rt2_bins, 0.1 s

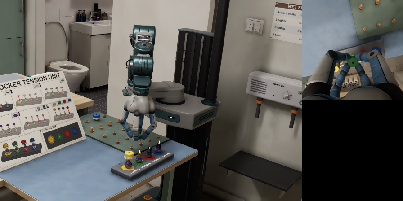R 580 202 119, -1 0 -100, -48 88 0, 27, tips 0 -22 157, 23 0 157, 0 24 158, -23 0 157. Base. Camera 1753 1059 722, -78 -54 -31, -59 80 9

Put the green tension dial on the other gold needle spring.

0 132 135 126 128 128 141 236 128 128 128 128 128 128 128 128 128 128 128 128 128 128 128
